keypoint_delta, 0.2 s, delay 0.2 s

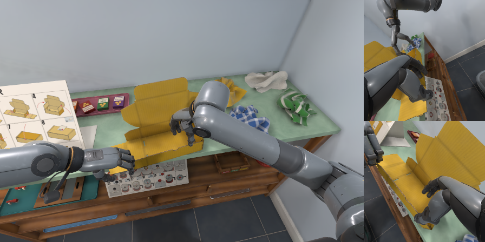R 5 477 370, 3 99 -14, -61 13 78, 60, tips 17 9 124, 27 85 125, 6 85 125, -16 85 121. L -195 514 249, 16 98 8, -90 18 -40, 45, tips 17 -16 124, 26 -78 124, 6 -78 125, -15 -78 121. Base. Camera 1394, 0 73 68, 100 0 0

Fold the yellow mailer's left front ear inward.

R496544497492499497508500496t500500500i500499501m500500500r500500500 L496504500503499501496501495t500499500i500501500m500500500r500500500 B500500500
